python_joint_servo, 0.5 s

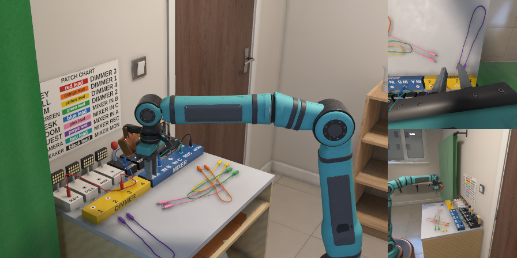R joints -53 6 87 0 87 18, 460 525 193, 0 0 -100, -57 82 0, 26. Camera -710 1126 949, 76 -50 -41, -54 -84 2
arm.servo_j([-0.923, 0.104, 1.525, -0.005, 1.511, 0.322])
arm.gripper.move(0.026)

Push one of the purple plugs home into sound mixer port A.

arm.servo_j([-0.919, 0.156, 1.496, -0.006, 1.573, -0.105])
